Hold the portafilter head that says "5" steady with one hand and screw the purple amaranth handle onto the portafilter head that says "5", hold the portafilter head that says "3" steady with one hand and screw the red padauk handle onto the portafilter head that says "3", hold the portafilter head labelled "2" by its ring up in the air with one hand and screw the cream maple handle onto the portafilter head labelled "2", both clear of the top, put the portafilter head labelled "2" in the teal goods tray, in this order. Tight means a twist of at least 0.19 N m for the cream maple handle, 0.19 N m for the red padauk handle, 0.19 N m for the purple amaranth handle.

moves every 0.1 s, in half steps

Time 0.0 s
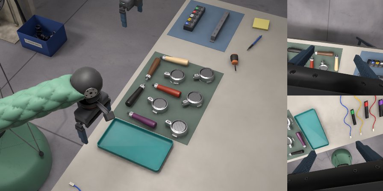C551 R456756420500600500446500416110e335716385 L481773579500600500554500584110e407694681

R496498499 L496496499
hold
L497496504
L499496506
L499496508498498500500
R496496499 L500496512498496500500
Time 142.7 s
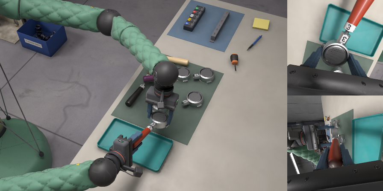C551 R489789433551533579496593463029e336791389 L507800461489598483407496537069e453774579

R496496499542526562500
R496496501551534578500
R496494501556536587500e513470498
R496494501556536587500
R498496502558536587500
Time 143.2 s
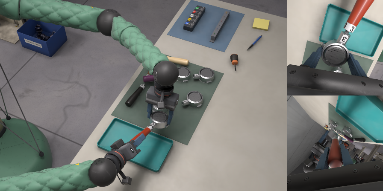C551 R489789433551533579427566520029e334784386 L507800461489598483407496537069e453774579

R498496500558536587500
R496496499558536587500
R496494501559538592500e516466503 L496494499500500500500
R496494501559538592500
R498494502561538594500
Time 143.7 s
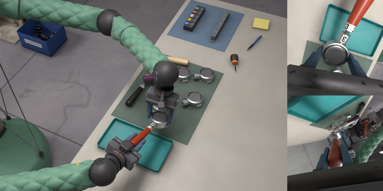C551 R489789433552533579422481559029e333775382 L507800461488598483407495537069e453774579

R498496502561538592500e521466508
R498496500561538592500
R496494499561538592500
R496494501559536590500
R496494501561538592500e524464512
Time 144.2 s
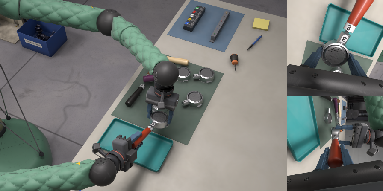C551 R490789433552533579497409540029e333763380 L507800461489598483407495536069e453774578

R498494502563538592500
R498494502561538592500
R498496502561538592500
R498496502563538592500e529466519 Le498502477
R496496499563538592500
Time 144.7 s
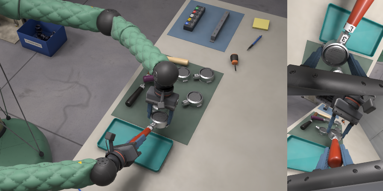C551 R490789433551533579580449470029e335749380 L507800461489598484407496536069e453774578

R496494499561538592500
R496494501561538592500
R496496501559538592500
R498496502561538594500
R498496502563538594500 L498494500
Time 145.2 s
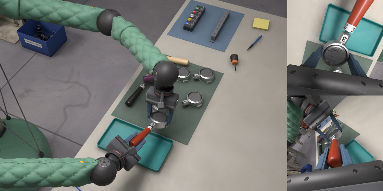C551 R490789433551534579562549439029e337736383 L507800461489598483407496537069e453774579

R496496501561538592500e539470533
R496496501556534585500
R496494501548528571500
R496496501532518548500
R496496501516508523500
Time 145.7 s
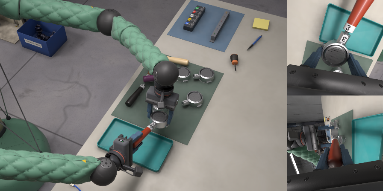C551 R490789433551534579492593465029e340725387 L507800461488598483407495537069e453774578

R496496501
hold
hold
R496496501502498498510
hold
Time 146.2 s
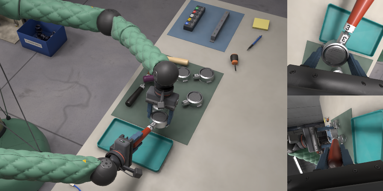C551 R490789433551534579489594467030e341725387 L507800461489598483407496537069e453774579

hold
hold
R496498499494494489500
R496496499478486466500
R496496499461476442500
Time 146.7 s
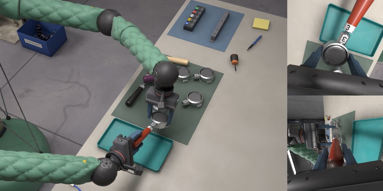C551 R490789434551533580502592460039e340727386 L507800461489598483407496537069e453774578

R496496499449468422500
R496498499443462411500
R496498499439460406500
R496498499441462408500e512560502
R496496499441462408500
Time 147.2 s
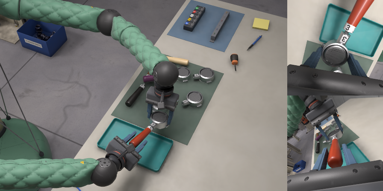C551 R490789433551533579579518442039e337739382 L507800460489598483407496537069e453774578

R498494502441462408500
R496498501439460406500
R496498499441462408500
R498496500441462408500
R498496500439462406500
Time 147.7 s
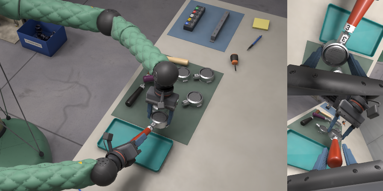C551 R490789433551534579571431484039e335752380 L507800461489598483407496537069e453774579

R496496499439462406500e514556513
R496496501441460406500
R498494502441460408500
R498498502441462408500
R496498501439462406500
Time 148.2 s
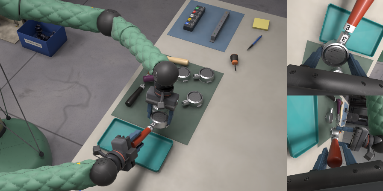C551 R490789433551534579476417550039e334765381 L507800461489598483407496537069e453774578

R496498499441462406500
R498494500441462408500e520546526
R498496502439460406500
R498494502439460406500
R496500499441462408500
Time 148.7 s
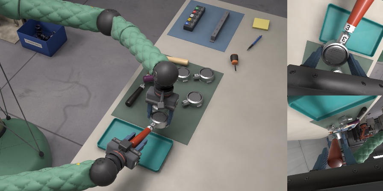C551 R490789433551533579415504553039e334777383 L507800461489598483407496537069e453774579

R498496500443462409500
R498496502443462411500e521534528
R496496501443464411500
R496494499443464411500
R496498501442464413500
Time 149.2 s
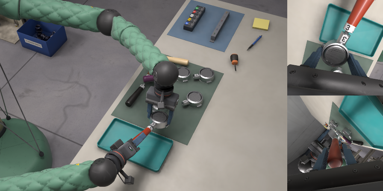C551 R490789433551533579447585499039e335787387 L507800461489598483407496537069e453774578

R498496502444464415500
R498498502452468429500
R498496500463476443480
R496496499481488468500
R496496499494496489500
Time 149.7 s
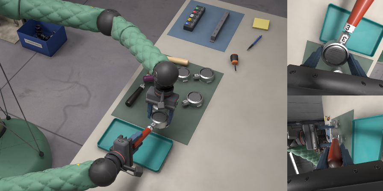C551 R490789433551533579499593462029e336793390 L507800461489598483407496537069e453774578

hold
R498494500503502507500
R498496500518512527500e515486507
R496496499534522551500
R496496499547530569500
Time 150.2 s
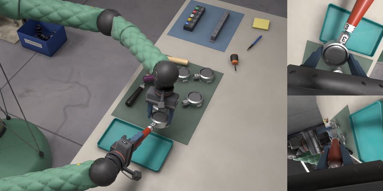C551 R490789433551533579469593481029e336790389 L507800461489598483407496537069e453774578

R496496499553534582500
R496494499556536587500
R496494501557538589500e513468498
R496496501558536587500
R496494499557536589500
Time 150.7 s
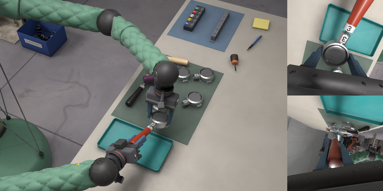C551 R490789434551533579417543535029e334782385 L507800461489598483407495537069e453774579

R498496500559538590500
R498496500561538592500
R496496501561538592500e516464503
R496494501559538592500
R496494501561538594500
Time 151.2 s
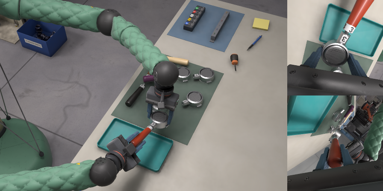C551 R490789433551533579450436559029e334771382 L507800461489598483407495537069e453774578

R496496501561538592500
R496496501561538592500
R498494500559536592500 L498494500498500500500
R498494502561538594500e524464514 L498494500
R496496501559536590500
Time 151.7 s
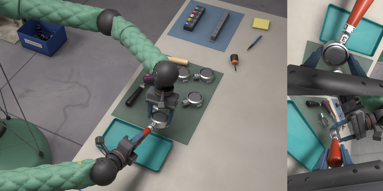C551 R490789433552534579542410511029e334759380 L507800461489598483407496537069e453774579

R496496501561538590500e526466515
R496496501563538594500
R498494500561538594500
R498492502559538592500
R496496501561538592500
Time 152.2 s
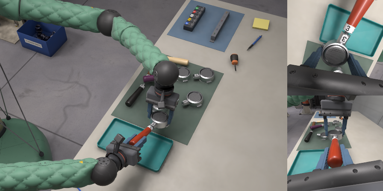C551 R490789434551534579586486450029e336746381 L507800461489598483407496537069e453775579

R496496501561538592500
R496496499561538592500e534472526
R498496502561538592500
R498496502561538592500
R496496501561538592500
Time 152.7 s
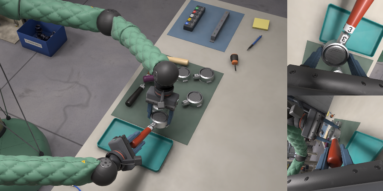C551 R490789434551533579532578446029e339733384 L507800461489598483407496537069e453774579

R496494499551532578500e537476533
R496494499542526562500 L496494499
R496494501526516537500
R496496499510506514500
hold
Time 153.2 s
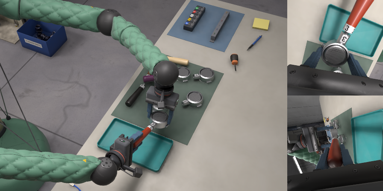C551 R490789434551534579489594467029e341725387 L507800461489598482407496537069e453774579

hold
hold
hold
R498496502502498500510
hold
hold
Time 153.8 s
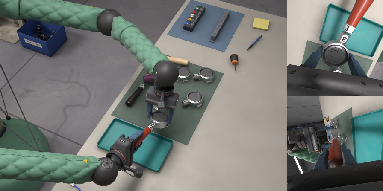C551 R490789434550533580489594467039e341725388 L507800461489598483407496537069e453774579

hold
R496496499494496489500
R496496499479488468500
R496496499465478445500
R496496499452468425500
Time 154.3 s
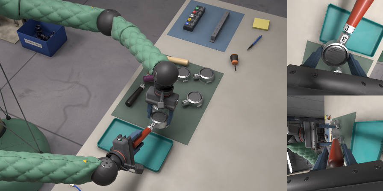C551 R490789434551533580514588454039e340729386 L507800461489598483407496537069e453774579

R496498497443462411500
R496498499439462406500
R496498501439462406500
R496496499441462408500
R496496499439462408500e511560506 Le498500477
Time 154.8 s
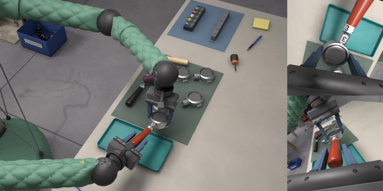C551 R490789434551533579583508444039e337743382 L507800461489598483407496537069e453774579

R496496501441462408500
R496496501439460406500
R496498499441462408500
R498496500441462408500e514560515
R498496500439462406500
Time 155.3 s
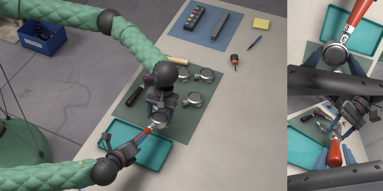C551 R490789434551534579559419497039e335755380 L507800460489598483407496537069e453774579

R496494501441462408500
R496498501441460408500
R498496500441462408500e519552520
R498498500439462406500
R498494500441462408500
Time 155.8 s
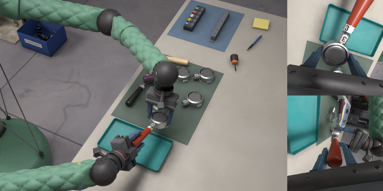C551 R490789434551534579469421553039e334768381 L507800461489598483407496537069e453774579

R496496501441460408500
R496496501439460406500
R498496500439462406500e520548528
R498496502439460406500
R498496502443462411500
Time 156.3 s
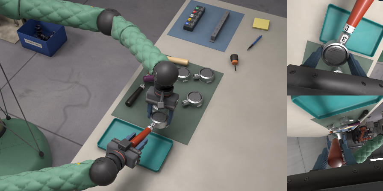C551 R490789434551533579414512550039e334779384 L507800460489598483407496537069e453774579

R496496501443462411500e521538528
R496496499444462413500
R496496499444464413500
R498498502443464411500
R498494502444464413500
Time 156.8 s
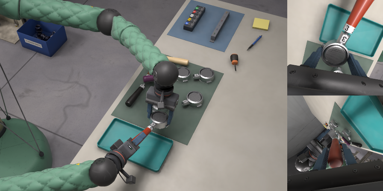C551 R490789434551533579452588494039e335789388 L507800461489598483407496537069e453774579

R498496502450468424500e522520526
R496496499462476441479
R496496499478486466500
hold
hold
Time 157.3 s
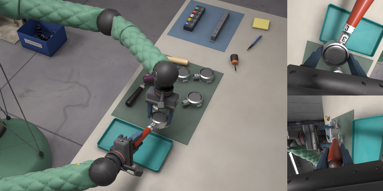C551 R490789434551533579498593462029e336792390 L507800461489598483407496537069e453774579

hold
hold
R496496499503502505500
R496496499516510525500
R498496500532520548500
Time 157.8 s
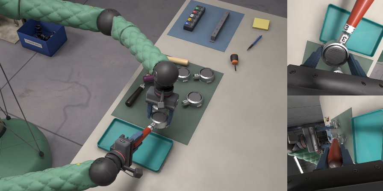C551 R490789434551533579483594471029e336792390 L507800461489598483407496537069e453774579

R498494500545528567500
R496496501553534580500
R496494499556536585500e513470498
R496494499558536587500
R496494501558536587500
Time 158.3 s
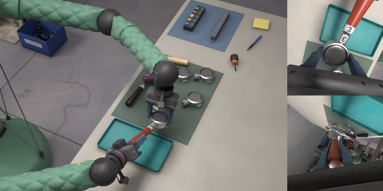C551 R490789434551533579420553529029e335784386 L507800461489598483407496537069e453774579

R496496501558536587500
R496496499559536590500
R498494500559536590500e517468505
R498496502559538590500
R496494501561538594500
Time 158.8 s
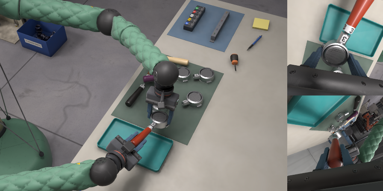C551 R490789434552533579435454561029e334775383 L507800461489598483407496537069e453774579

R496494501561538594500
R496496501561538592500e521464508
R496496501561538592500
R496494499561536592500
R498494502561536592500
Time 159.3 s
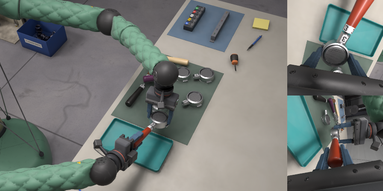C551 R490789434552534579522406525029e334762380 L507800461489598483407496537069e453774579

R498494502561538592500
R496494501563538592500e526466515
R496494501563538592500
R498494502559536590500
R498494502561538592500
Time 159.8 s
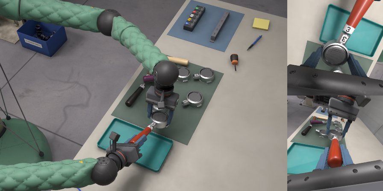C551 R490789434551534579585464461029e335749381 L507800461489598483407496537069e453774579

R496496501561538592500
R496496499561538592500
R498496502561538592500
R498496502561538592500e534470528
R496496501561538594500
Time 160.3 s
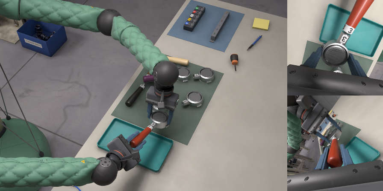C551 R490789434551533579550563441029e338737383 L507800460489598483407496537069e453774579

R496494501561538592500
R496498501555532581500
R498494500544526564500
R496494499529516542500
hold
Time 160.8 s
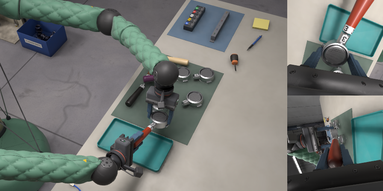C551 R490789434551534579489594467029e340727387 L507800461489598483407496537069e453774579

R496496501504500503500
hold
R496496501500498498510
hold
R496494501502498500500
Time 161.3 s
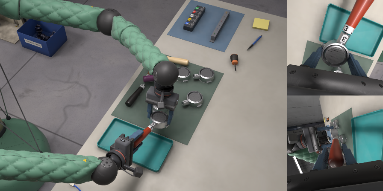C551 R490789434551534579489594467039e340727387 L507800461489598483407496537069e453774579

R496496499
R496496499500500498500
R496498499489492482500
R496498499473482459500e519534509
R496498499458474436500
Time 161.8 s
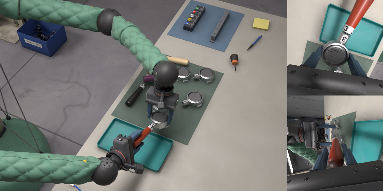C551 R490789434551533580513588455039e340728386 L507800461489598483407496537069e453774579

R496496499447466418500
R496498497443462411500
R498498500439460406500
R498496502441462408500
R496496499439462408500
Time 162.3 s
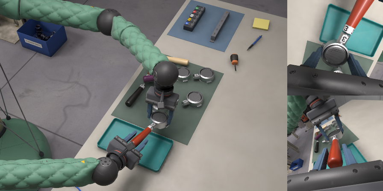C551 R490789434551534580582511443039e337741382 L507800460489598483407496537069e453774579

R496496499439462406500
R496496501441462406500e513562508 Le498500477
R496496499443462411500
R498494500439462408500
R498498502439462406500
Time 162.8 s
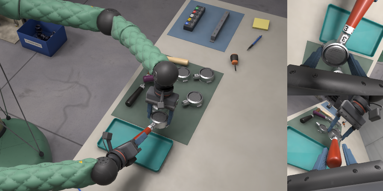C551 R490789434551534579560420495039e335754380 L507800461489598483407496537069e453774579

R496498501441460406500
R496496499441460408500
R498496500441462408500
R498496502441462408500e517550521
R496496501439462406500
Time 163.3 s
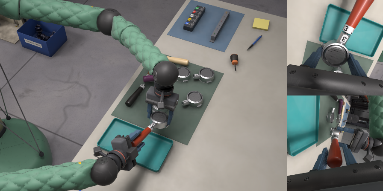C551 R490789434551534579471420552039e334767381 L507800460489598483407496537069e453774579

R496494499441462408500
R496498499441460406500
R498498502439460406500
R498496502441462408500e521544528
R498494502441462408500
